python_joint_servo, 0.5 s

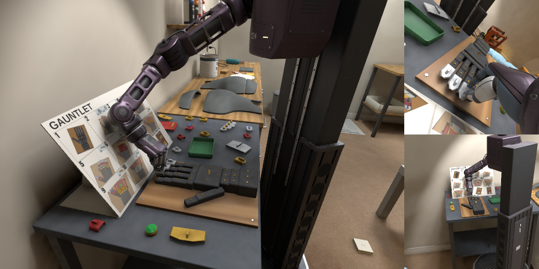R joints 59 8 -102 43 116 -74 -124, 424 -15 56, -1 1 -100, -86 51 2, 2, tips 13 28 105, 14 50 106, 6 37 55, -8 35 49, -18 34 44. Torso joints 831. Base. Camera 465 569 478, -27 -84 -47, -95 30 2
arm.servo_j([1.031, 0.142, -1.772, 0.750, 2.022, -1.299, -2.163])
arm.gripper.move(0.002)
arm.move_thumb(0.013, 0.028, 0.105)
arm.move_index(0.014, 0.050, 0.106)
arm.move_middle(0.006, 0.037, 0.055)
arm.move_ring(-0.008, 0.035, 0.049)
arm.move_little(-0.018, 0.034, 0.044)
torso.move(0.831)
base.move(0.000, 0.000, 0.000)

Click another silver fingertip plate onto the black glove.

arm.servo_j([0.997, 0.088, -1.761, 0.621, 2.019, -1.317, -2.234])
arm.gripper.move(0.000)
arm.move_thumb(0.015, 0.038, 0.102)
arm.move_index(0.015, 0.039, 0.103)
arm.move_ring(-0.008, 0.035, 0.048)
